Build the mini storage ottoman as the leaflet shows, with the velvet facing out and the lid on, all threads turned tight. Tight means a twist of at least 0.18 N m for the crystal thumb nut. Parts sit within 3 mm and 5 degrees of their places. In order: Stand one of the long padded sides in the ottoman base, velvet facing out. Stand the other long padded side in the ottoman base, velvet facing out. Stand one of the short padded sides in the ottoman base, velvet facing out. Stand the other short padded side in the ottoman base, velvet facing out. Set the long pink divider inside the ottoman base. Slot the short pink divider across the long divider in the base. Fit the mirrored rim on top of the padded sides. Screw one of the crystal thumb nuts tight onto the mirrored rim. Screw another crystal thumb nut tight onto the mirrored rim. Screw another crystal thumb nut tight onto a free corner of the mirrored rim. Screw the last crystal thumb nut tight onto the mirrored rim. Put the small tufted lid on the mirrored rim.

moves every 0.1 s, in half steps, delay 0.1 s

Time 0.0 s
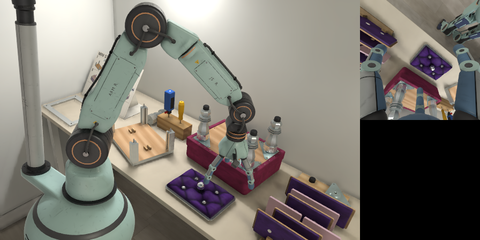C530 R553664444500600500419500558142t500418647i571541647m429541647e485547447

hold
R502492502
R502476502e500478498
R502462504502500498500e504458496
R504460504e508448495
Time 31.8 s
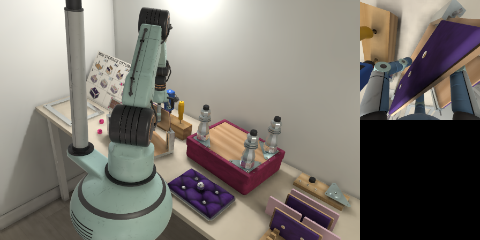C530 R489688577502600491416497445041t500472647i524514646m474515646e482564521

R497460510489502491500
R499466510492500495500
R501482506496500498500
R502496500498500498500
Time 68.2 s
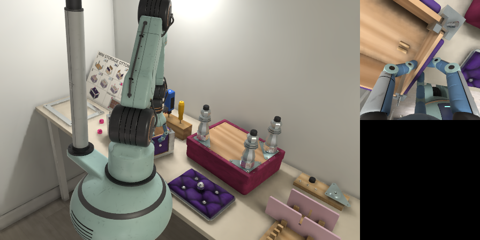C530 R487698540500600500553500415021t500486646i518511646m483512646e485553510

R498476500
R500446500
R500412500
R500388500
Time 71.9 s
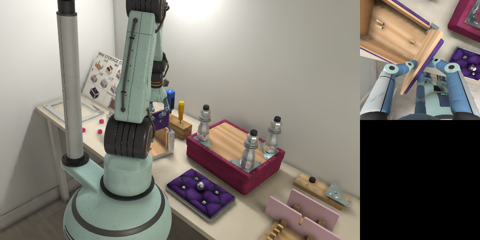C530 R486667539500600510554508416021t500486646i518511646m483512646e482539475

hold
hold
R502478502
R502456502
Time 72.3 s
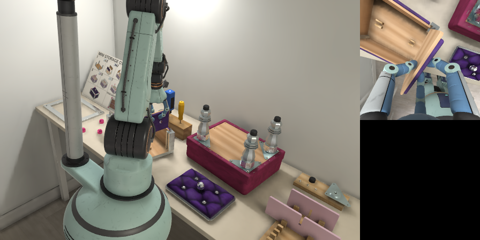C530 R487665540500599510554508416021t500486646i518511646m483512646e482539474

R502446500494500501500
R502452502488502501500
R501494506486502501500
R501538506488502501500
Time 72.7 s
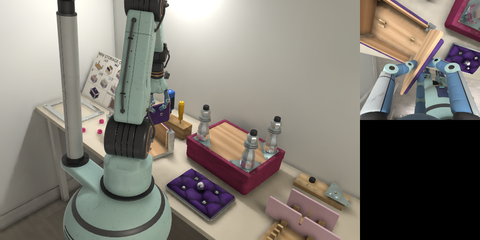C530 R487657540500600504553503415021t500486646i518511646m483512646e481538472

R502552502492502499500
R502540500
R500520498500500500500
hold
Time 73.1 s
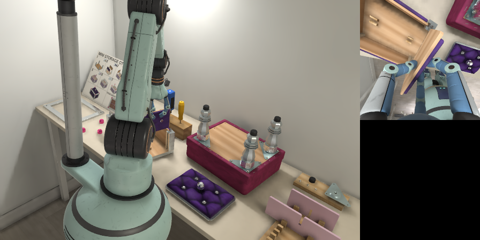C530 R487666540500600500553500415021t500486646i518511646m483512646e482541479

R500500500
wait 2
R500504500
R498508500
R498512500
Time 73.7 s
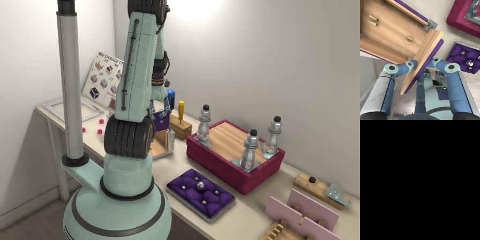C530 R487667540500600500553500415021t500486646i518511646m483512646e482542479

R500512500
R500510500
R500508500
R500510500
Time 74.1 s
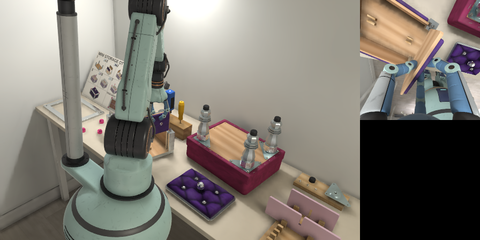C530 R487669540500600500553500415021t500486646i518511646m483512646e482543481

R500512500
R500512500
R500510500
R500510500
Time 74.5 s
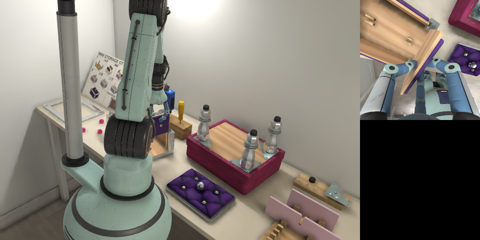C530 R487672540500600500553500415021t500486646i518511646m483512646e482544483

R498510500
R498510500
R500510500
R500512498
